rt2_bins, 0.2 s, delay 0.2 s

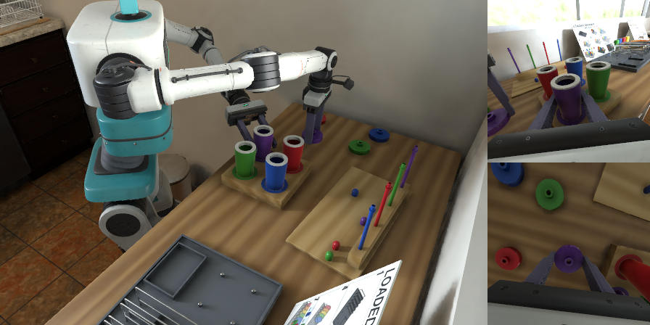R 582 -21 904, 0 0 -100, -61 -79 0, 68. L 405 -88 924, 25 -92 -31, -97 -26 0, 56. Base. Camera 194 -978 1578, 13 77 -62, 99 -16 1

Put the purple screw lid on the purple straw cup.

0 123 127 136 128 128 134 139 128 128 128 128 128 128 163 128 128 128
